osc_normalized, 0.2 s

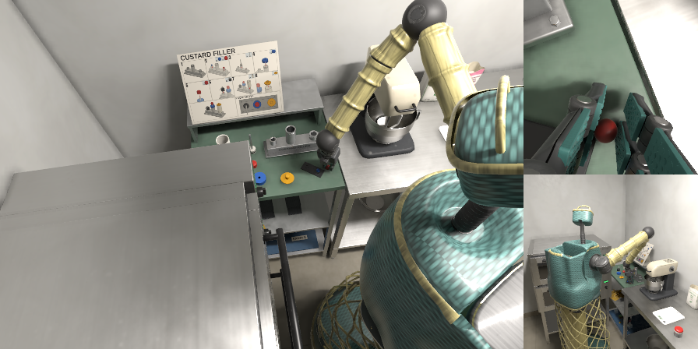R 593 -172 30, 11 -25 -96, -91 -41 0, 21. Base. Camera 18 475 1213, 49 -26 -83, -57 -82 -8

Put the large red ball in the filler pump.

[0.011, -0.001, 0.102, 0.001, 0.000, 0.022, 0.69, 0.000, 0.000, 0.000]
